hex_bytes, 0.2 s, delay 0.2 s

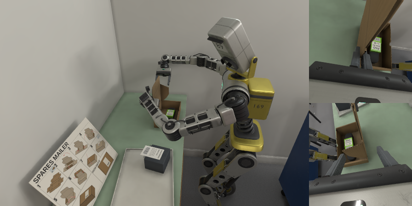R 28 641 1347, -18 66 -73, -97 2 26, 85. L -38 690 1109, 20 67 72, 97 -2 -25, 6. Base. Camera 1641, -3 52 86, 100 5 0

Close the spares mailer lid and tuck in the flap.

8497337C479F6D17CE3927E68AE80C94381696AFFF800800800
